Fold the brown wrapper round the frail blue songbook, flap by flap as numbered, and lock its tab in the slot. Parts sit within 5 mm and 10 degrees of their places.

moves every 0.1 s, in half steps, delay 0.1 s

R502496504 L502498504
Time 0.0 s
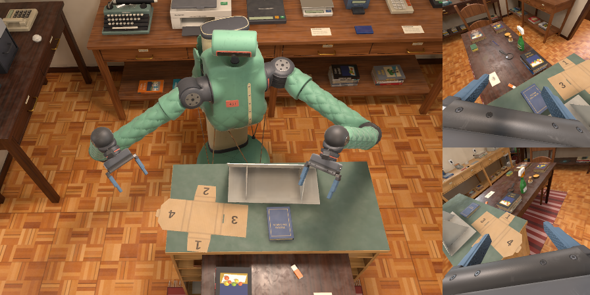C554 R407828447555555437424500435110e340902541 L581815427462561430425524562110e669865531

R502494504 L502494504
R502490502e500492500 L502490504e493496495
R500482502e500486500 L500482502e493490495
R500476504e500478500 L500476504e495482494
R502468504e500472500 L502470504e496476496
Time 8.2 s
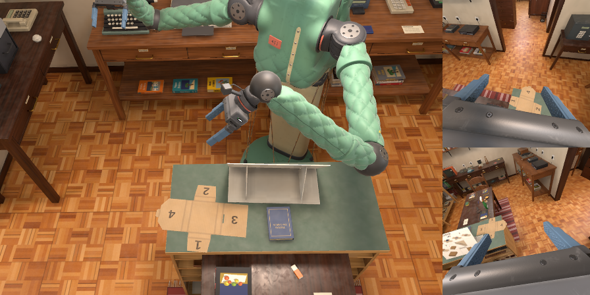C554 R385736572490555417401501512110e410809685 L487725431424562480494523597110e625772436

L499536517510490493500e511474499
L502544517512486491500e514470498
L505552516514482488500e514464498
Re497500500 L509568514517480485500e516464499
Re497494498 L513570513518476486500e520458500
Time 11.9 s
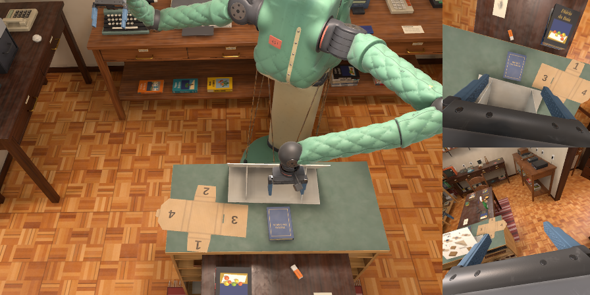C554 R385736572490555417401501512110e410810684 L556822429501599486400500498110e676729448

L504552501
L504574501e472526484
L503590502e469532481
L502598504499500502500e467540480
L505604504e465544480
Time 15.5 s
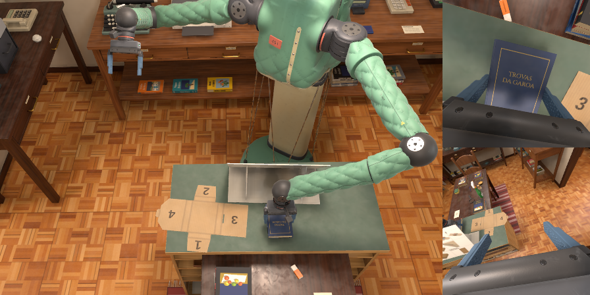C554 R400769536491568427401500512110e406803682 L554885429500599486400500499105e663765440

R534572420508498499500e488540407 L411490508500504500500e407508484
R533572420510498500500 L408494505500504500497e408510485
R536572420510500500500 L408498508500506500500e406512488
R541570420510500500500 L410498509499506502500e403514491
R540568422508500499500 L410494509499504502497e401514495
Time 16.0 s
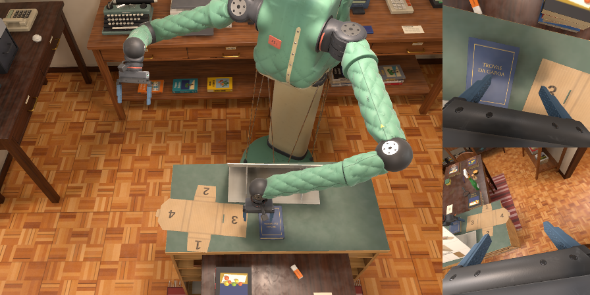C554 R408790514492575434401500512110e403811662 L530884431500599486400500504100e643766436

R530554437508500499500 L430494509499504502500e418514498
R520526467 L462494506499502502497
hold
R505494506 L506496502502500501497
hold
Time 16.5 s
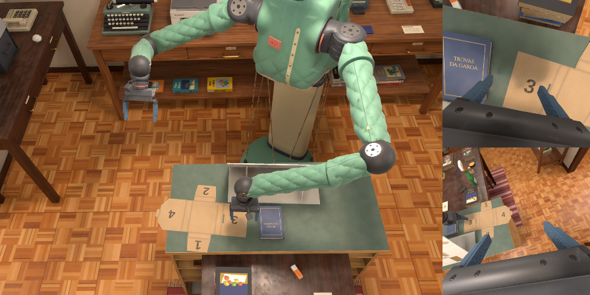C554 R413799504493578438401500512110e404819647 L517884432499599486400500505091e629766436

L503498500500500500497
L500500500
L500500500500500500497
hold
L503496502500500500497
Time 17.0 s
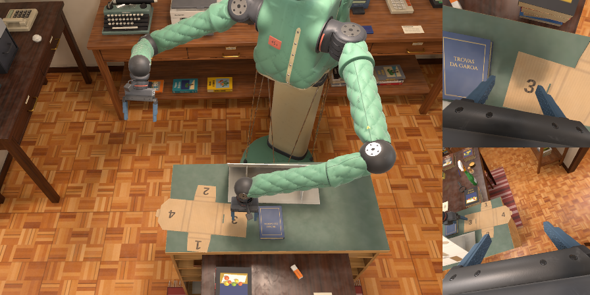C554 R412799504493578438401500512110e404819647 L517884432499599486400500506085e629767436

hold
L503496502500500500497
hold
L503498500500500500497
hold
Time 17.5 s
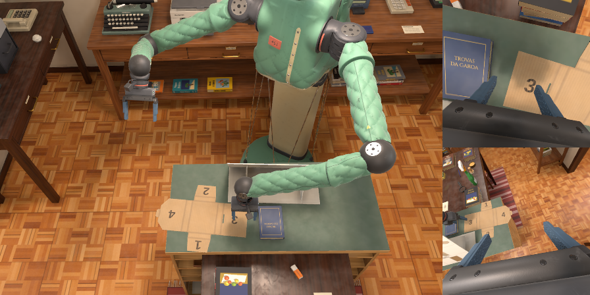C554 R413799504493578438401500512110e404819647 L517883432499599486400500506076e629767436

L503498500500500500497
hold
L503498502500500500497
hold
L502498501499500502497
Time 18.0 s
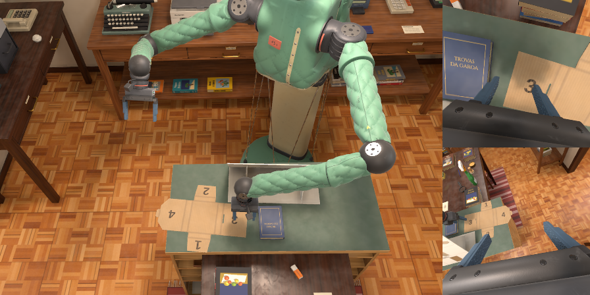C554 R413799504493578438401500512110e404819647 L518884432500599486400500506070e629767436

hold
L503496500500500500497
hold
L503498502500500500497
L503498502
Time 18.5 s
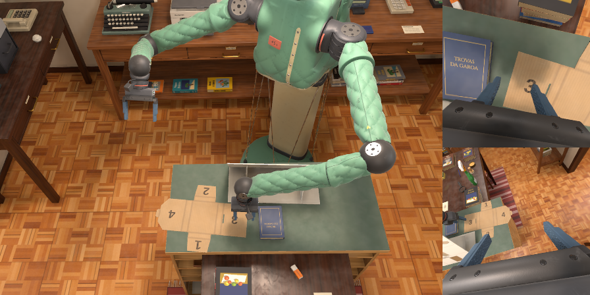C554 R413799504493578438401500512110e404819647 L517883432499599486400500506064e629767436

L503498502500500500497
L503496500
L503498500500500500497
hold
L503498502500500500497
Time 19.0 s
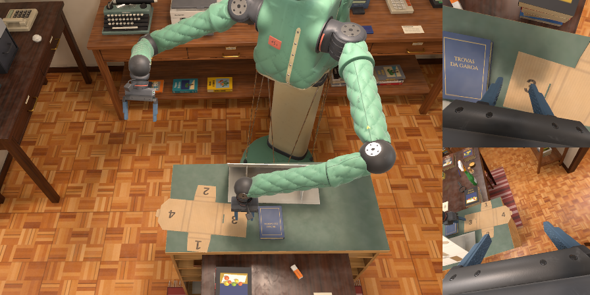C554 R413799504493578438401500512110e404819647 L517883432500599486400500505055e629767436

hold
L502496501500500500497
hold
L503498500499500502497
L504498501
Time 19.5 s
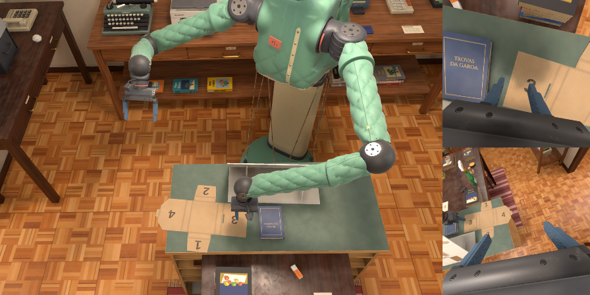C554 R413799504493578438401500512110e404819647 L517883432500599486400500505046e629767436

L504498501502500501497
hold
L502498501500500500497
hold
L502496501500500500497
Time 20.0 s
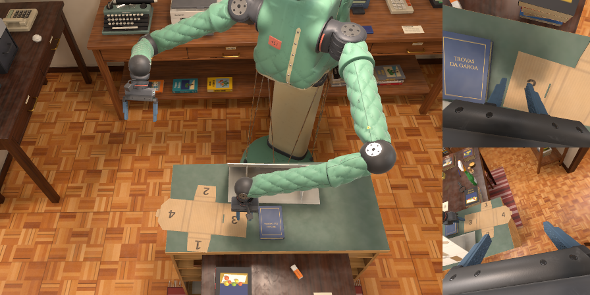C554 R413799504493578438401500512110e404819647 L517884432499599486400500505040e629767436

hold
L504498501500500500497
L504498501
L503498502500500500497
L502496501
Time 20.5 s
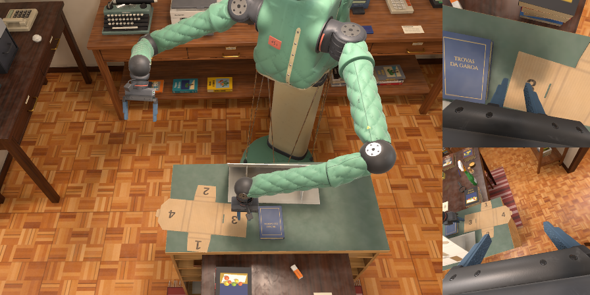C554 R413799504493578438401500512110e404819647 L518884432499599486400500505031e629767436

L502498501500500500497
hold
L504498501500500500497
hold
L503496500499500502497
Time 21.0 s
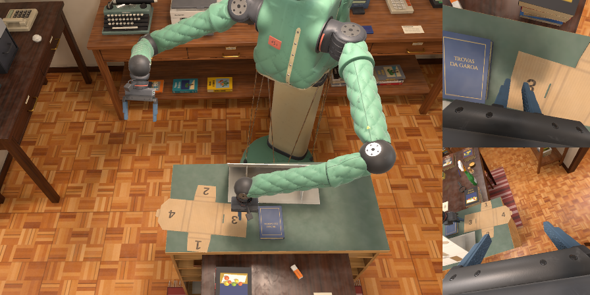C554 R413799504493578438401500512110e404819647 L518884432500599486400500505025e629767436

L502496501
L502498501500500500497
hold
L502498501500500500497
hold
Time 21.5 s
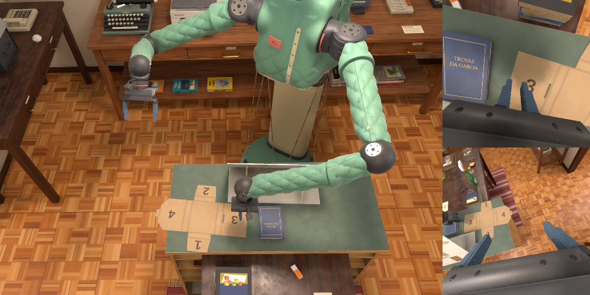C554 R413799504493578438401500512110e404819647 L517884432499599486400500505016e629767436

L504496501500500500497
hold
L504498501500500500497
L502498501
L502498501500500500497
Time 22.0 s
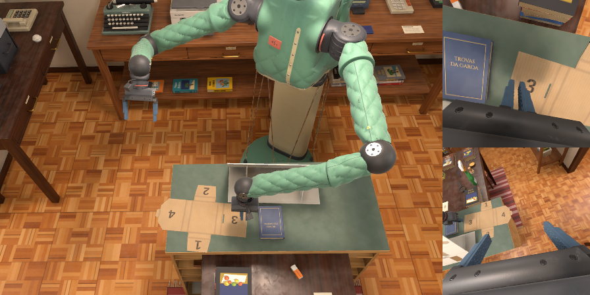C554 R413799504493578438401500512110e404819647 L518884432499599486400500505010e629767436

hold
R504498498 L506498502500500500540
R508506493 L516496502500500500540
R511516483503500500500 L528496499500498500540
R516532467506500499500 L544498498499498502540
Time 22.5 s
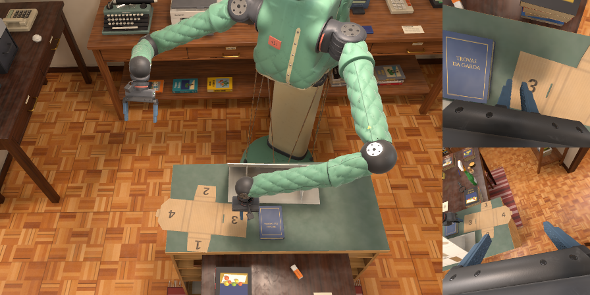C554 R413800503493578438401500512110e405819647 L519883432500599486400500505029e630767436

R520546450507500500500 L554498499499498502540e534498501
R526560439507500500500 L558498499502498501540
R527564435508500499500 L556498500500496500540
R528568433508500499500 L556498503500496500523
R527568432508500499500 L554496501
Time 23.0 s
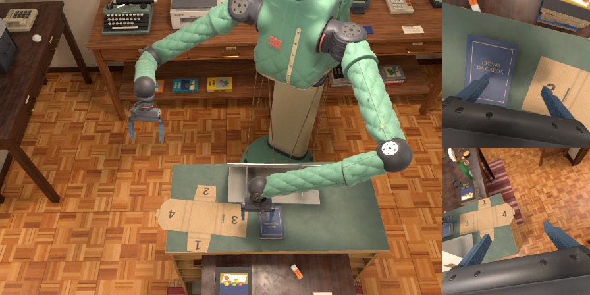C554 R418815488494582444401501511110e408826633 L533884432499599486400500503110e642766436

R527570432510500500500 L557496501500498500500
R528568433509500502500 L554498501e534500506
R527566435507500500500 L544498501500498500500e522500504
R525570434508500499500 L533500500e513502503
R525570434508500499500 L517510501e493510500
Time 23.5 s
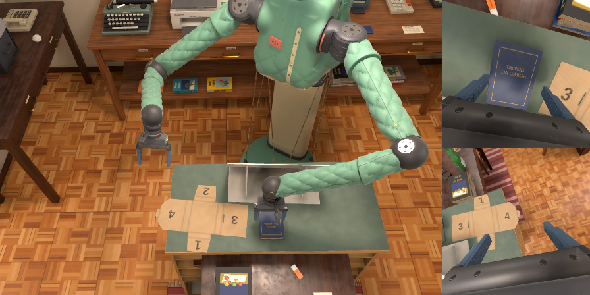C554 R425835470494587451401500511110e414833615 L546883432499599486400499501110e655764438

R524572435508500499500 L506518499
R521576443507500500500e538526434 L500524497
R518580451506500499500 L500522500
R514576463503500500500 L500510500
R509566472 L500500503
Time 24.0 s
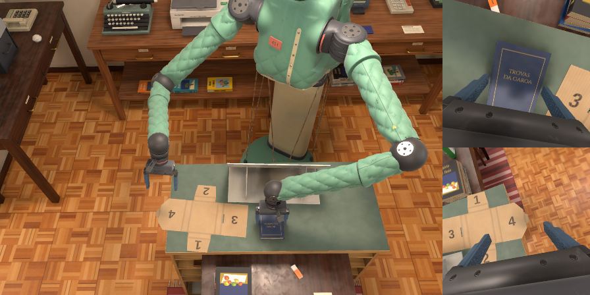C554 R430856453496590457401500511110e422840600 L547889431500599486400500501110e655767438

R508548483502500501500
R502524491
R501510496
hold
hold
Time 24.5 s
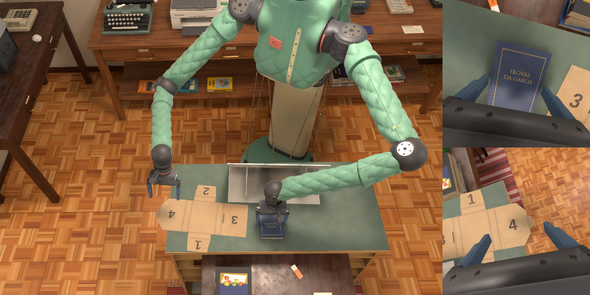C554 R432865449495591458401500511110e426842596 L547889431499599486400500501110e655767438

hold
hold
hold
R499494504 L498496503
R498494506
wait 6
R500496503 L500504503
L502512501
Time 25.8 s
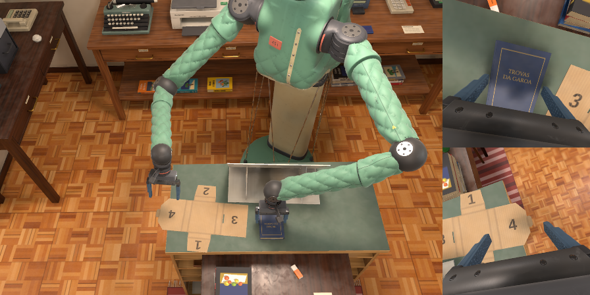C554 R432865450495591458401500511110e426842597 L547889431499599486400500501110e655767438

L502516501
L503512500
L502506501
hold
hold
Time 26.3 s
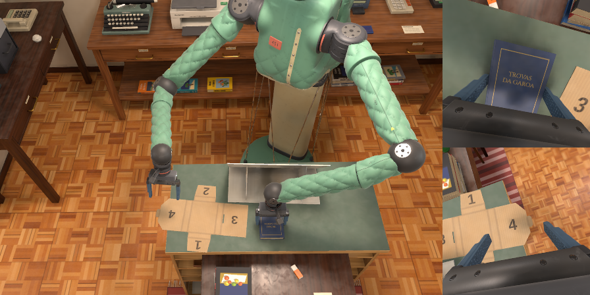C554 R432865450495591458401500511110e426842596 L547893430499599486400500501110e654769438

L500496503500498500497
hold
hold
L500498503500502500497
hold
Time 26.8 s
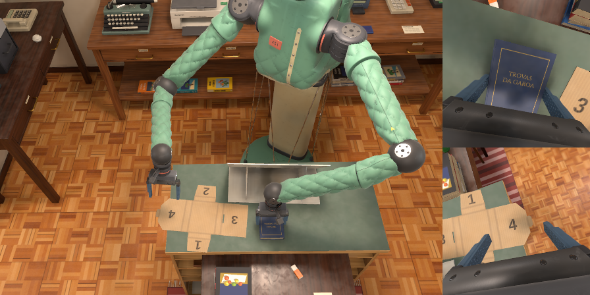C554 R432865450495591458401500511110e426842597 L547893430500599486400500500107e654769438

L500496503500500500497
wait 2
L500496503500500500496
L500490503500500500508
L500480503
L493466502e485486496
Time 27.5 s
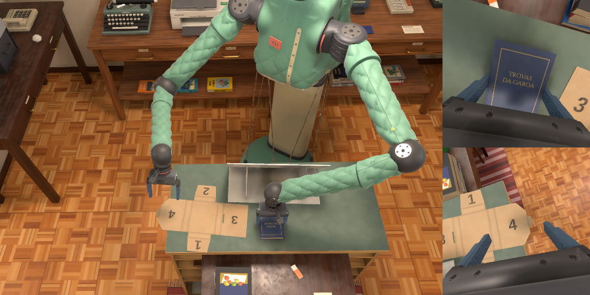C554 R432865450495591458401500511110e426842597 L547892430499599486400500500105e654769438

L484460505
L455468506498502499500
L430484507498504499500
L410492506500506500500e406512488
L407496507e403512492
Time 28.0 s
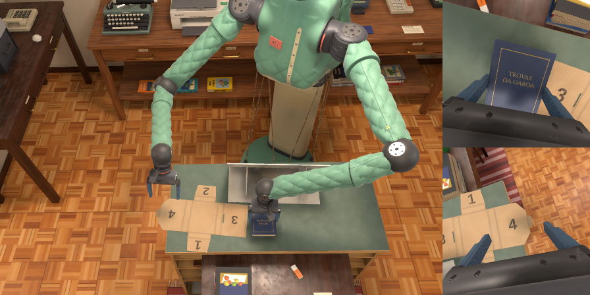C554 R432865450495591458401499511110e426842597 L536886431500599486400500502105e647767437

L406494508500504500500e401514495
L406494511500506500500e396516498
L409494511
L406492511499504502500
L409494513499504502500
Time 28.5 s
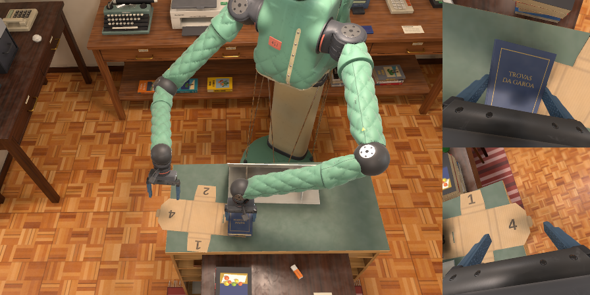C554 R432865450495591458401500511110e426842597 L511886433499599487400500506105e624768436

L409496514499504502500
L413498514500504500500e405520515
L415496516e405518518
L413494519497502500500
L417498520497502500500
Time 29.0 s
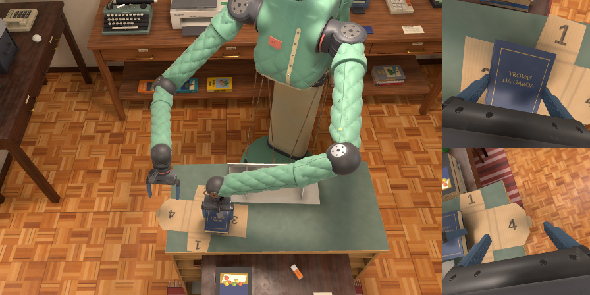C554 R431865450495591458401500511110e426842597 L487886436499599487400500509105e602771439

L421498518499504502500
L435502513
L462510506
L488518503
L502512501
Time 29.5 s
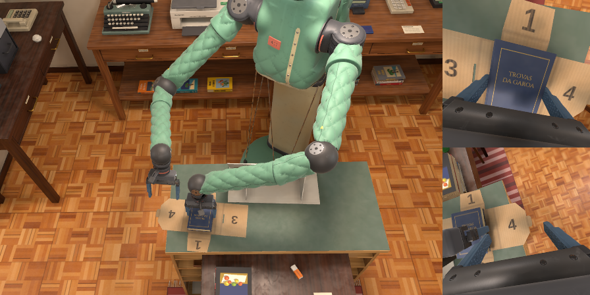C554 R431865450495591458401500511110e426842597 L470889439499599486401500511105e586776443

hold
hold
hold
hold
hold
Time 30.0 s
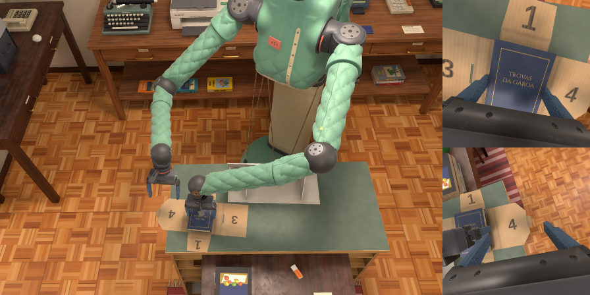C554 R431865450495591458401500511110e426842597 L470890439498599486401500511105e585777444

L504496501
L506496499
L506496499
hold
hold
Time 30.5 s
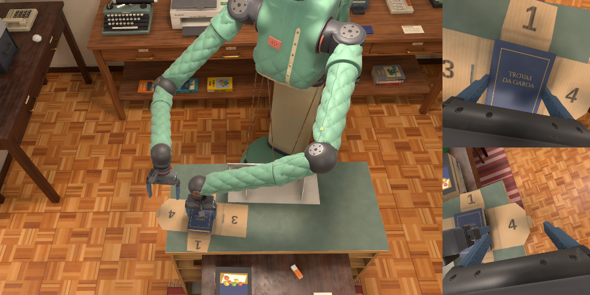C554 R431865450495591458401500511110e426842597 L471890439498599486401500511105e585777444

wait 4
L504500501
L504504501
L503508502
L502508501500500500510
hold
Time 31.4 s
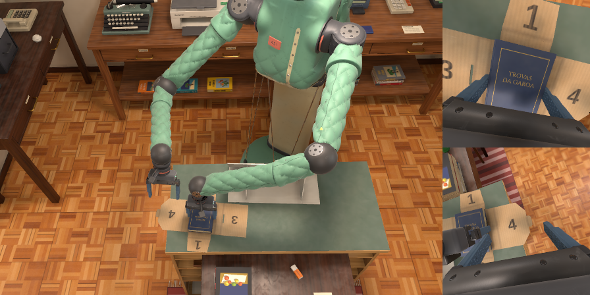C554 R431865450495591458401500511110e426842597 L471891439498599486401500511105e585778444

hold
hold
hold
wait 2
L504486495
L503472487
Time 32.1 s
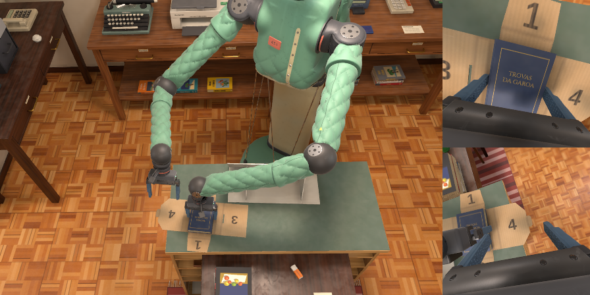C554 R431865450495591458401500511110e426842597 L471892439498599486401500511110e585779444

L499454472e492486501
R504496501 L497446458503500500500e492484501
R514500501 L494452432508500499500
R528506499498500499500 L494468412513500500500
R552514495497500500500 L497484399513500500500
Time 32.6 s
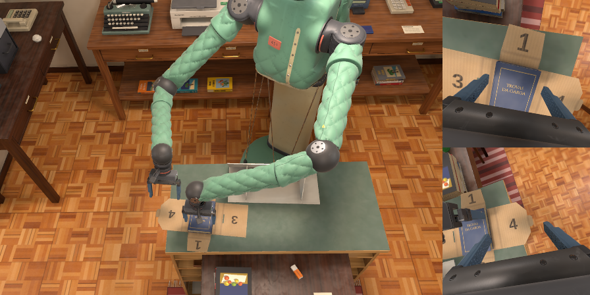C554 R433865450495591458401500511110e426843597 L469882427499599490401500511110e586774443

R574522492494500501500 L501492393511500499500
R590528491494500501500 L505498398508500499500
R596528493494500501500e546540480 L508500410507500500500
R603530491494500501500 L507502435504500501500
R602532492494502501500 L506500459
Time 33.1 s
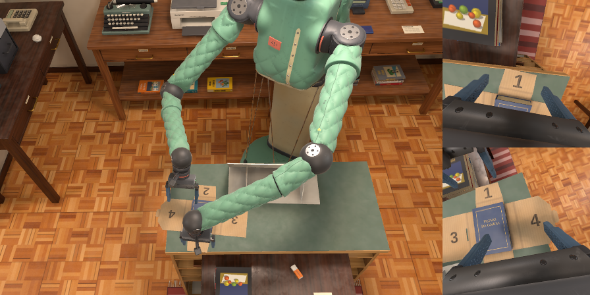C554 R454873447495589454401500511110e433850595 L469881401500600500401500511110e582780445

R587530488494500501500 L503496482500500500500
R571534486494500501500
R542540482
R517544478
R503534480
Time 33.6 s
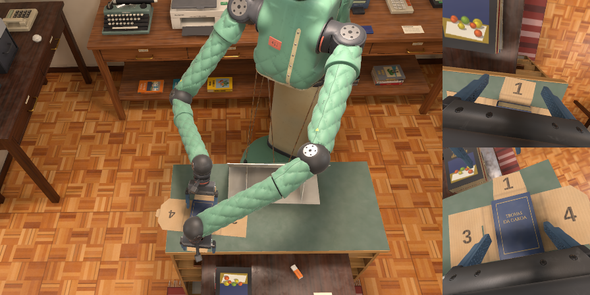C554 R471882444494587451401500512110e443858592 L470882397500600501401500511110e580782446

R501524486
R500510493
hold
hold
hold
hold
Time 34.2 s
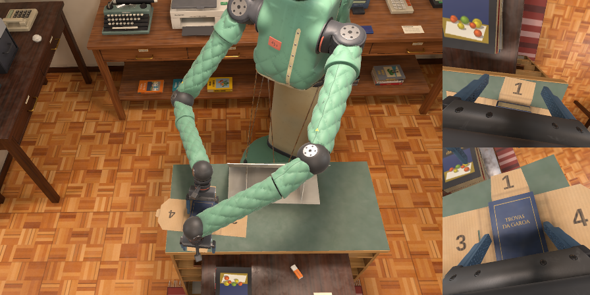C554 R471888440494587451401500512110e446859590 L470882397500600500401500511110e580782446

hold
hold
R503498500 L500496503
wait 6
R501504508 L503496502500500500460
R499510517 L502496504500500500460
